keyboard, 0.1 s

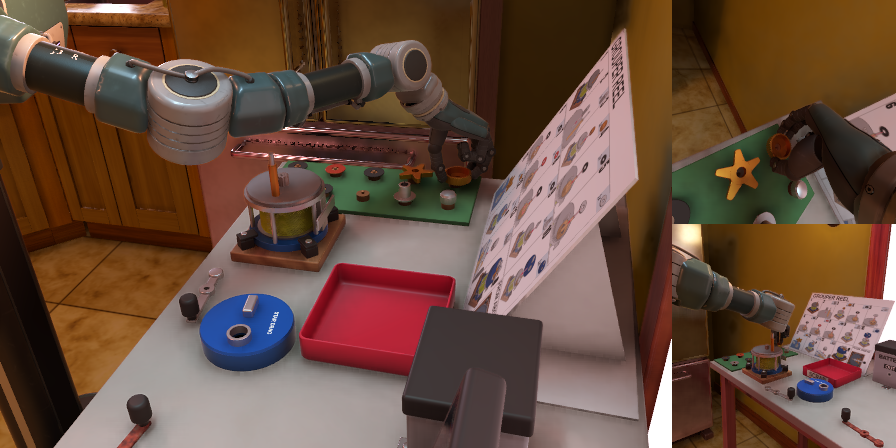R 165 521 998, 1 100 -1, 96 0 29, 36, tips 15 20 124, 24 72 125, 6 71 125, -10 40 63, -21 39 56. Base. Camera 554, -3 52 85, 100 6 0

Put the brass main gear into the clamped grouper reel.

> x15 ring 0 0 -2 little 0 0 -2
